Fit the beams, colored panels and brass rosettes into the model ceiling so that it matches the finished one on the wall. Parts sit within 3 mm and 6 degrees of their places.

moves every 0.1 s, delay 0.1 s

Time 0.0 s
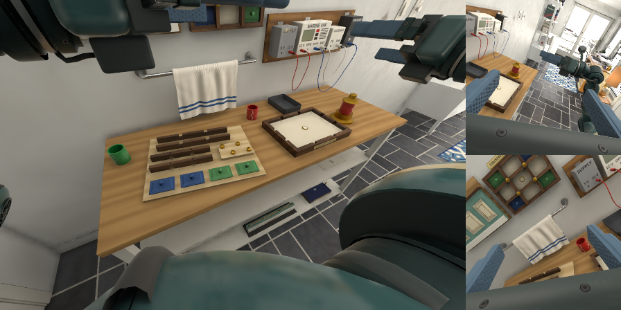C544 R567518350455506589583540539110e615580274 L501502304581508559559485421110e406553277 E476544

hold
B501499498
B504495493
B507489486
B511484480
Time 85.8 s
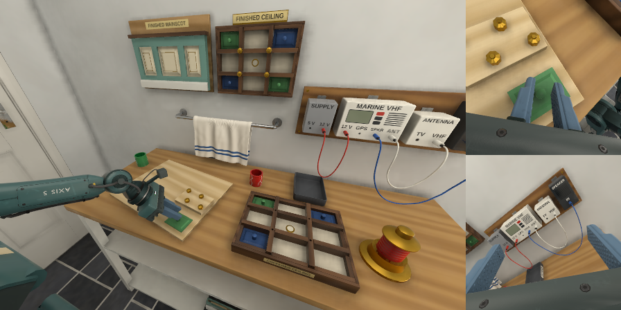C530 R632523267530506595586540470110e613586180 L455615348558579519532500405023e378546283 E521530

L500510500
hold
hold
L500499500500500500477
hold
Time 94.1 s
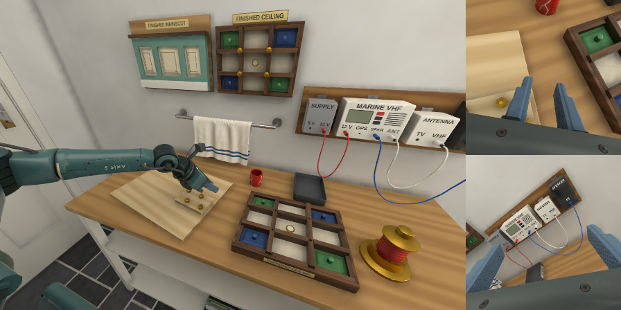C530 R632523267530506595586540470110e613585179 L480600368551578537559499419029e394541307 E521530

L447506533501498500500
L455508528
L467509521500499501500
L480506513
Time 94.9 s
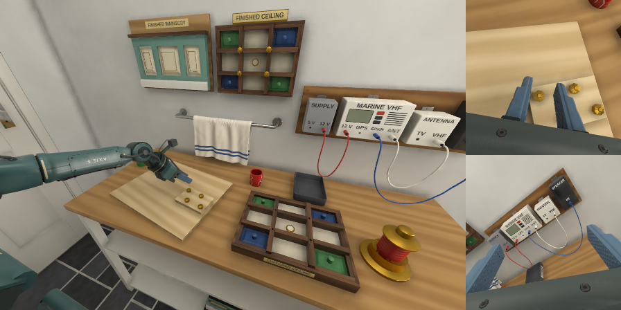C530 R632523267530506595586540470110e613585180 L455604384550578539561500421029e388544301 E521530

hold
L501500500
hold
hold
hold
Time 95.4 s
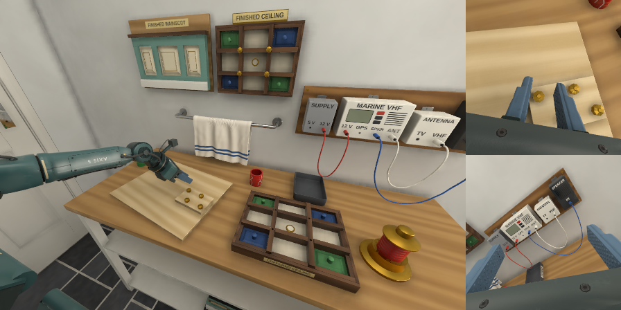C530 R632523267530506595586540470110e613585180 L456604384550578539561500421029e389544301 E521530

L500510499
L500519499
L500522499
L500520499
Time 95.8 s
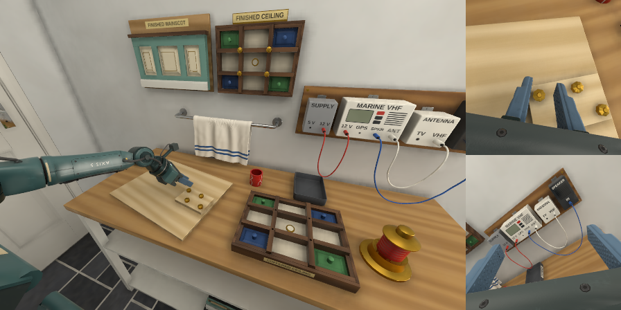C530 R632523267530506595586540470110e613585179 L456609383550578539561500421029e389545302 E521530

L499518500
L500515500
L500509500
L500503500
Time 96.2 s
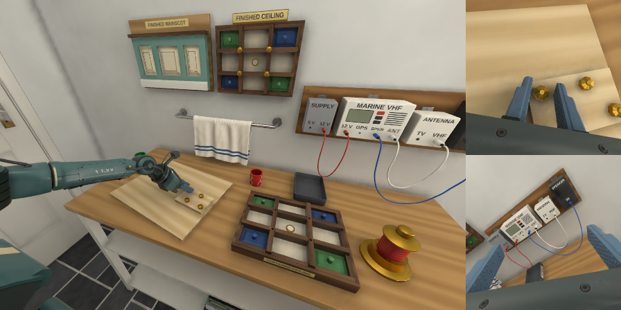C530 R632523267530506595586540470110e613585179 L456616383549578539561500421029e390547303 E521530

hold
L500500500500500500470
hold
hold
hold
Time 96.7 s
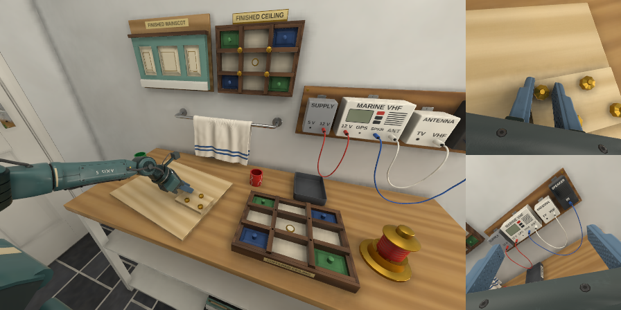C530 R632523267530506595586540470110e613585180 L455617383549578539561500421020e390547303 E521530

hold
hold
L501488500e499494500
L504475498
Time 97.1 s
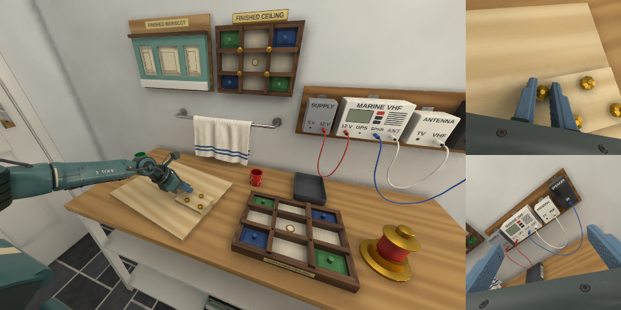C530 R632523267530506595586540470110e613585179 L456617383549578539561500421018e390547303 E521530

L518469493500499500500
L534470488500498501500
L548475484500497500500
L555482481500496500500
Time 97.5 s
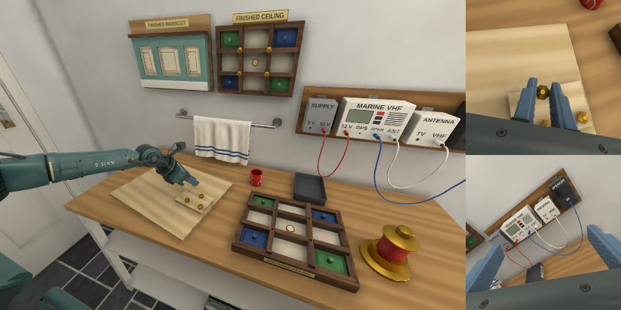C530 R632523267530506595586540470110e613585179 L466604380548578540563501422018e390544303 E521530

L558489480499496500500e522490522
L559492480500496499500e528489525
L559495479500496499500
L559497479500496499500
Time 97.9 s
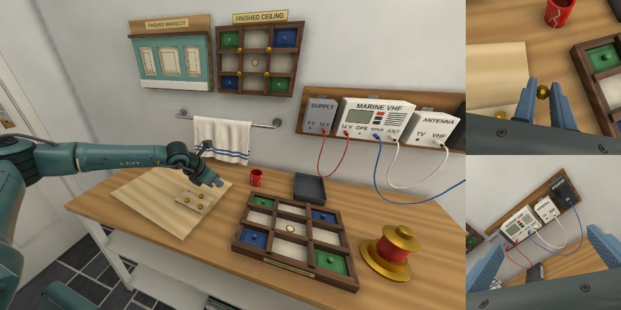C530 R632523267530506595586540470110e613585179 L491599371546578543567501426018e400540312 E521530

L559500480500496499500
L559501479500496499500e549500525
L558503479500496500500e552499522
L557505480500496500500e555502518
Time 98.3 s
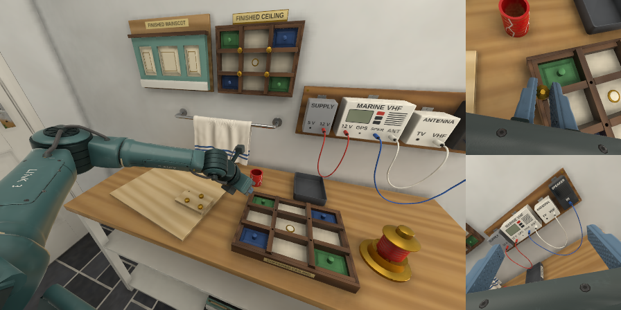C530 R632523267530506595586540470110e613585179 L517599362544577545571501430018e418539324 E521530

L552509482500496499500
L543511485500497499500
L525515490
L510516496500499500500
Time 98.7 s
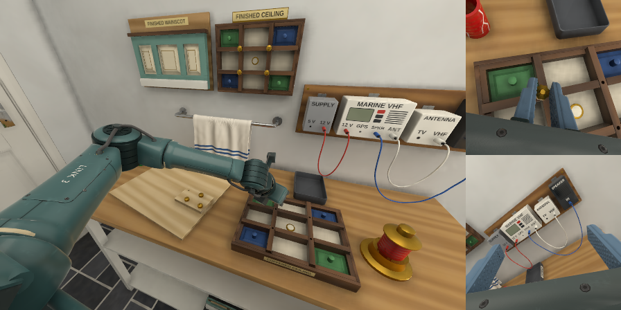C530 R632521267530506595586540470110e614584180 L537602355542577548575500434018e440541330 E521530

L502511500
L500504500
hold
hold
hold
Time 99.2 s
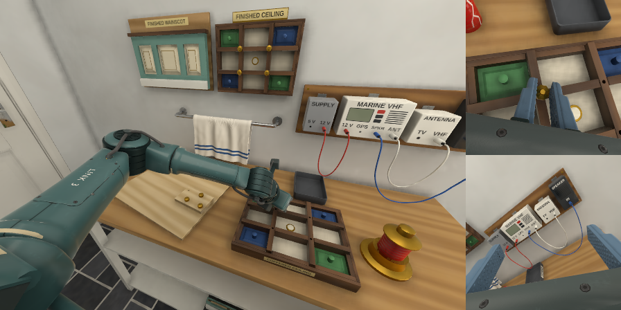C530 R632522267530506595586540470110e614584180 L538606355542577548575500434018e444544330 E521530

hold
hold
L499499500
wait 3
Re495499499 L500503500
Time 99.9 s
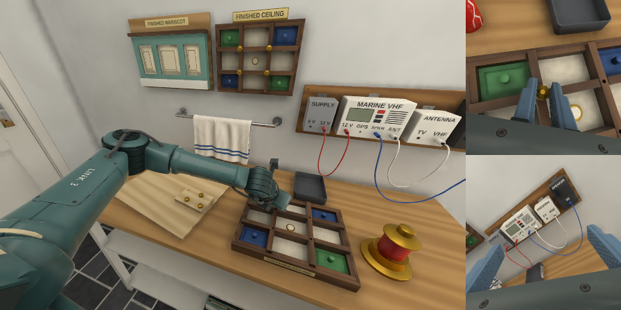C530 R632522267530506595586540470110e614584180 L538606355542577548575500434018e443544330 E521530

L501505500499499500500
L501506499
L500506499500500500500
L499503500
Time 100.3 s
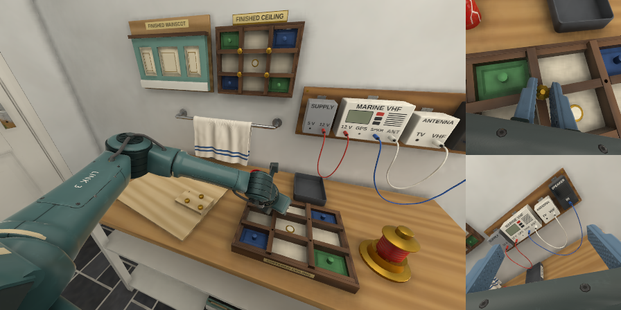C530 R632524267530506595586540470110e613586179 L538609355541578548576500435018e444546330 E521530

L499503500
L500504500
L500505500
L500505500
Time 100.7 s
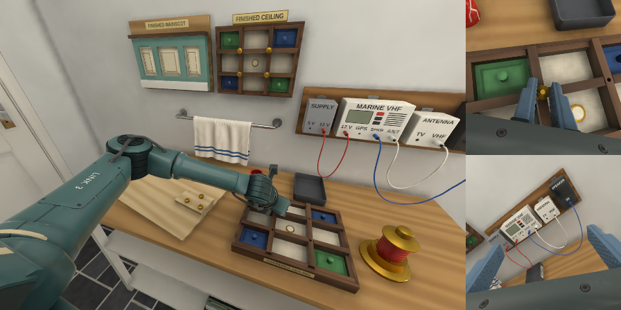C530 R632523267530506595586540470110e613586179 L538611355541577548576500434018e444547330 E521530

L500505500
hold
hold
L500501500500500500511
hold
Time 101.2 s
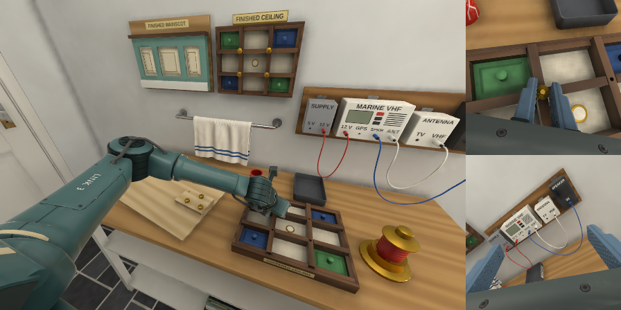C530 R632523267530506595586540470110e613586179 L538612355541577548576500434018e444548330 E521530

hold
hold
L500498500
L498489500
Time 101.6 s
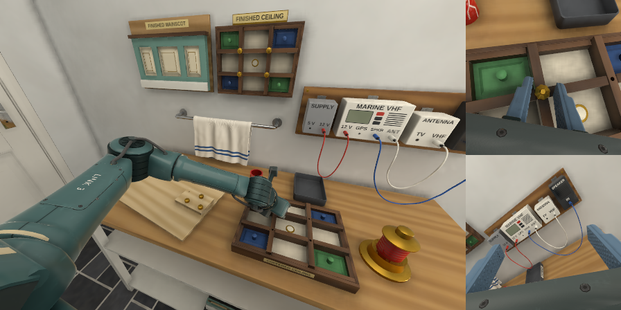C530 R632523267530506595586540470110e613586179 L538612355541577548576500435029e444548330 E521530

L493479501
L476479505500502500500
L458484509499503501500e456486493
Re501500500 L445489511499504501500e445487487
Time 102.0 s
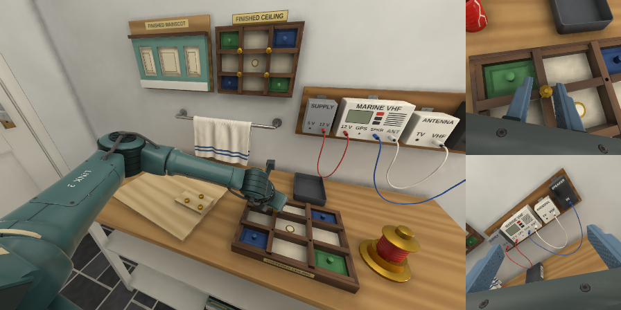C530 R632523267530506595586540470110e613586179 L534606356542577548575500434029e438544330 E521530

L441492512500504500500e442490481
L439497512500504500500
L439496512500504501500
L439499511499504501500
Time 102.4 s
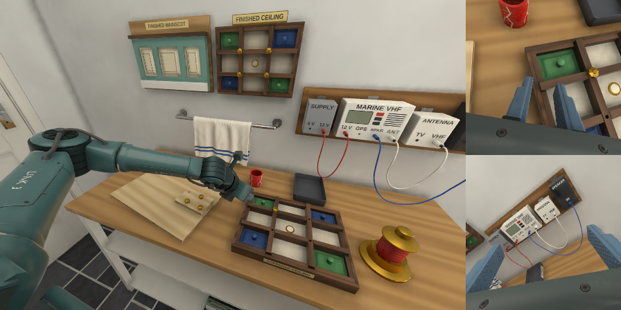C530 R632524267530506595586540470110e612586179 L509602360544578545571500429029e414541322 E521530

L440499512499504501500
L439500512500504501500
L440502512500504501500
L443503511500504501500
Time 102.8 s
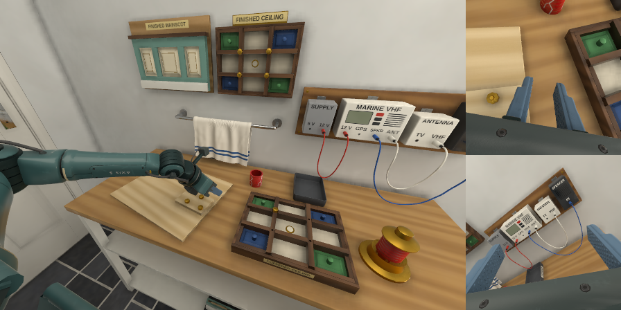C530 R632524267530506595586540470110e612586179 L482602365546579541567500425029e394542307 E521530

L449504510500504501500
L460507508500503501500
L473508505500502500500
L487505503
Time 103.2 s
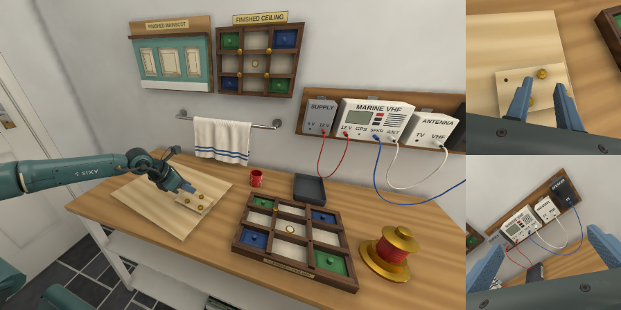C530 R632524267530506595586540470110e612586179 L461604369548579539563500422029e384544295 E521530

hold
hold
hold
hold
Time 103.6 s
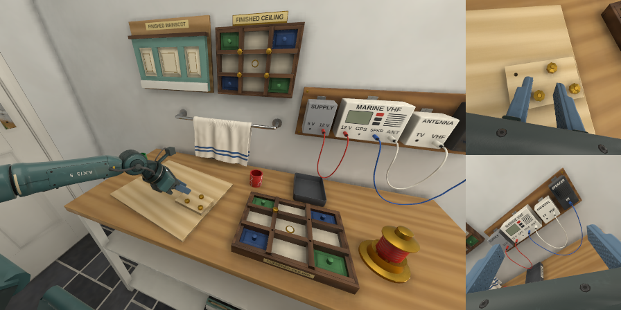C530 R632524267530506595586540470110e612586179 L457605370548579538562500422029e383544294 E521530

hold
L501500500
hold
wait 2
L500509499500501501500
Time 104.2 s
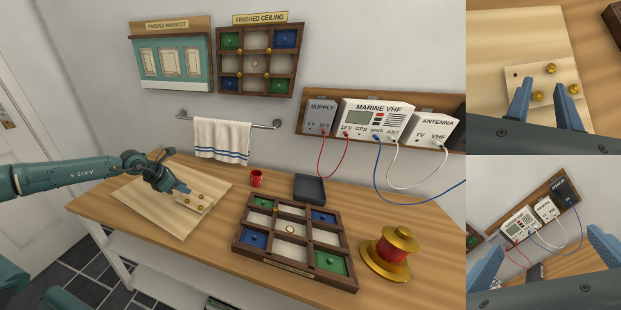C530 R632524267530506595586540470110e612586179 L457605370548579538562500422029e383544294 E521530

L499519499
L499522499
L500521499499500500500
L500518500
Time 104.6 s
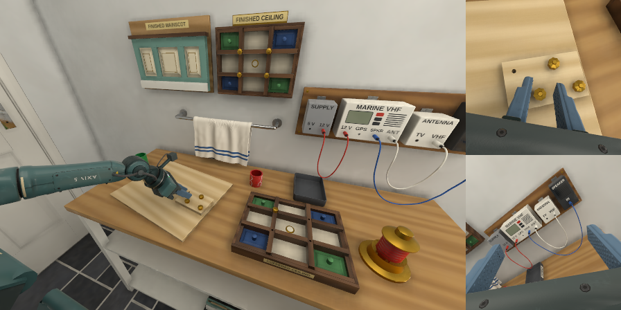C530 R632524267530506595586540470110e612586179 L457612369548579538561501421029e384545295 E521530

L500516500
L500509500
L500503500
hold
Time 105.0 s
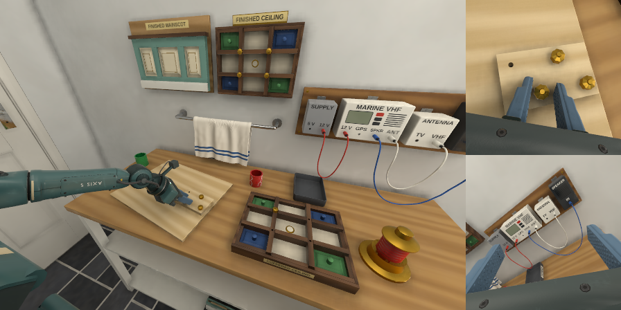C530 R632524267530506595586540470110e612586179 L457618369548580537561500421029e385546297 E521530

L500500500500500500471
hold
hold
hold
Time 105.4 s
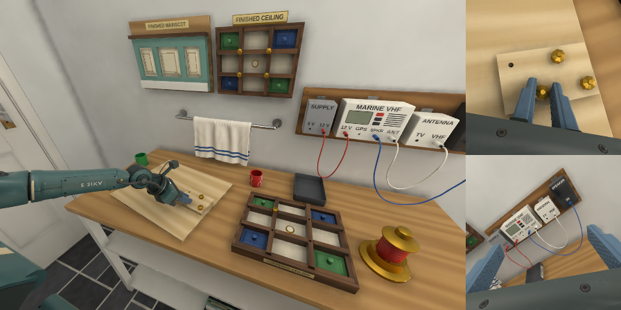C530 R632524267530506595586540470110e612586179 L457618369548580537561500421018e385546297 E521530

hold
hold
L500488500
L503477499
L515470493500499500500
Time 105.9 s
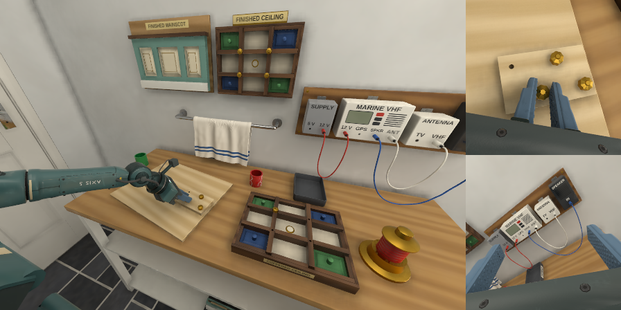C530 R632524267530506595586540470110e612586179 L457615369548580537561500421018e385546296 E521530

Re501500500 L529470486500498500500e503492504
L542475481500497500500e509490512
L549482478500496500500
L553488476500496500500
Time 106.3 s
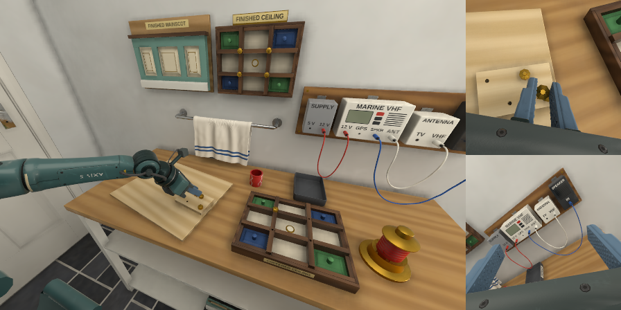C530 R632523267530506595586540470110e613586179 L471603363546580539564500423018e386542298 E521530

L554491476500496499500
L554495475499496499500e534492533
L554497475499496500500e542492535
L555499475500496500500e549495535
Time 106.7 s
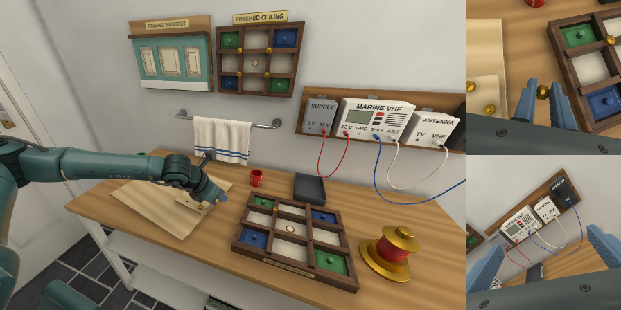C530 R632523267530506595586540470110e613586179 L495600353544580542568500427018e398540311 E521530

L555501475500496499500e554499532
L554503475499496499500e557502528
L552506476499496499500e559504523
L546509478500496500500
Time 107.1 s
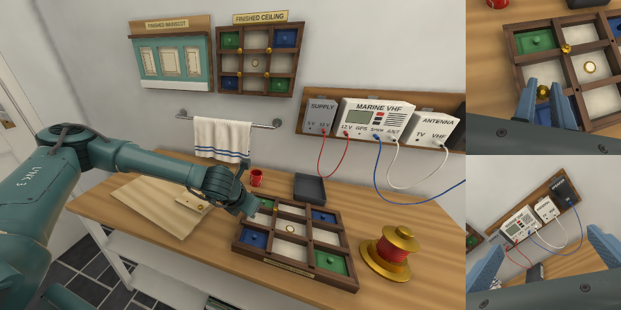C530 R632523267530506595586540470110e613586179 L518600342542580544573500431018e420538325 E521530

L538511482500497500500
L522515489
L508516496
L501510499500500499500
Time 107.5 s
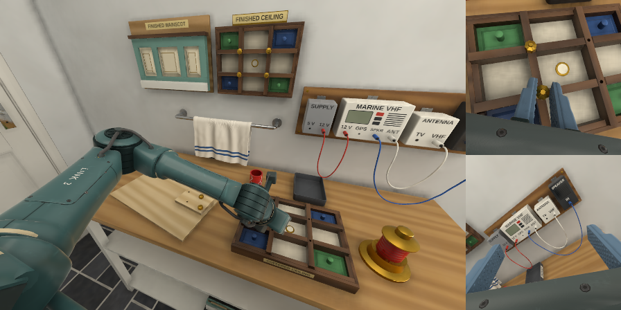C530 R632524267530506595586540470110e612586179 L532606336540580546575500434018e440543330 E521530

L500504500
hold
hold
hold
hold
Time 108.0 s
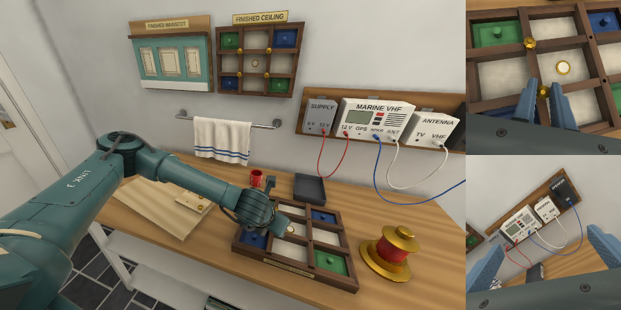C530 R632524267530506595586540470110e613586179 L532608336540579546575500434018e440545330 E521530

L500502500500499501500
L500504499
L500504499
L499503500
L499504500
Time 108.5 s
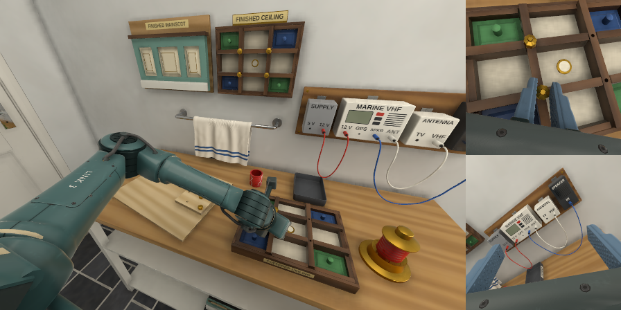C530 R632524267530506595586540470110e613586179 L532609336539580546576501435018e441545330 E521530

L500504500
L500504500
L500504500
L500505500e503500500
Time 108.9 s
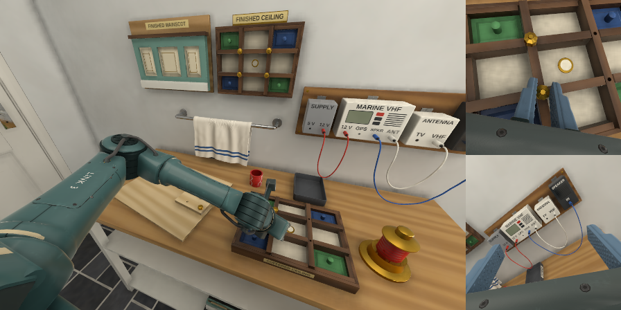C530 R632524267530506595586540470110e613586179 L532611336539580546576501435018e441546330 E521530

L500505500
hold
hold
hold
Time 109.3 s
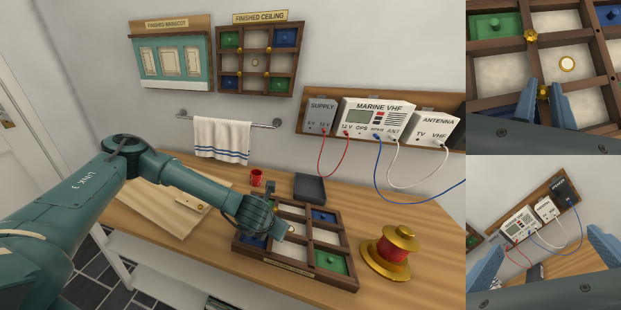C530 R632523267530506595586540470110e613586179 L532612336539580546576500435018e442546330 E521530

hold
hold
L500500500500500500511
hold
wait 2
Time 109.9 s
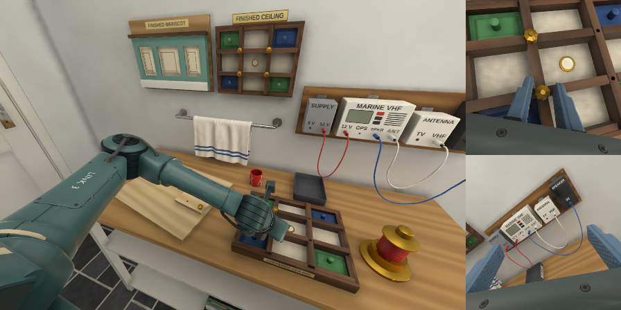C530 R632523267530506595586540470110e613586179 L532612336539580546576500435029e442546330 E521530

L499494501
L497483502
L486477510500501500500
L468481521501503500500e457485492
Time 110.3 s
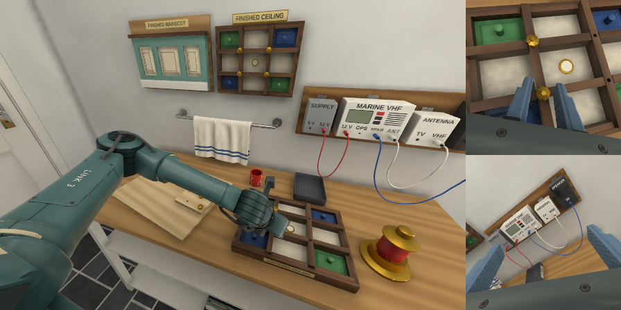C530 R632523267530506595586540470110e613586179 L530607337539580546575500434029e440544330 E521530

L454487530501505499500e443486485
Re500500501 L448492534501505499500e438492478
L446495535501505499500e441496473
L446497535500505499500
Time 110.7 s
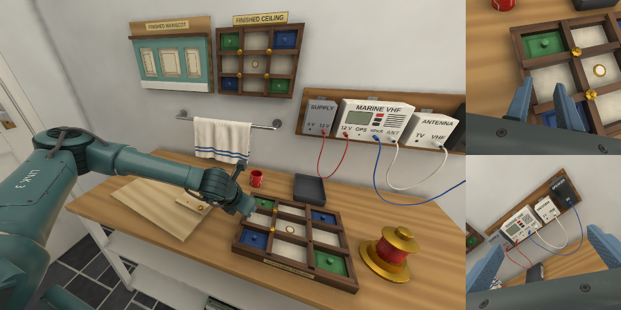C530 R632524267530506595586540470110e612586179 L511603349543579544571501430029e418539324 E521530

L446497536501505499500
L445501536501505500500
L447502535501505500500
L450503533501505500500
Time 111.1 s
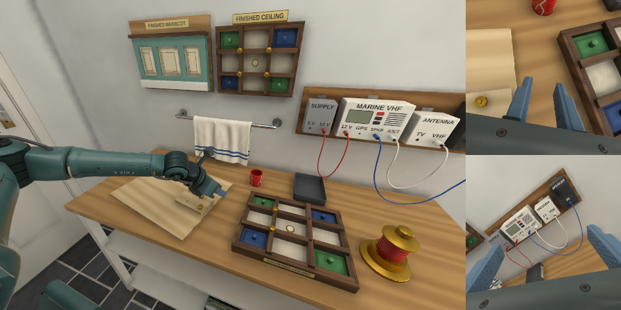C530 R632523267530506595586540470110e613586180 L487602365547578541566500425029e398540311 E521530

L458506527501504500500e487501486
L470508519501503500500
L483506511
L493504504500501500500
